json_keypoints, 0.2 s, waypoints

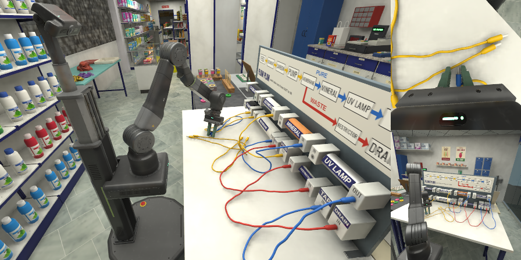R 439 190 19, -23 -28 -93, -78 63 0, 24. Base. Camera 305 -789 635, 4 86 -51, 100 -7 -5
{"arm": {"points": [465.9, 223.3, 131.0, 456.1, 175.8, 19.0, 421.5, 203.6, 19.0]}, "base": [0.0, 0.0, 0.000]}

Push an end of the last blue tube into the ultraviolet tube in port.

{"arm": {"points": [464.5, 224.0, 129.3, 454.9, 176.6, 17.3, 420.3, 204.4, 17.3]}, "base": [-0.2, 0.0, 0.000]}
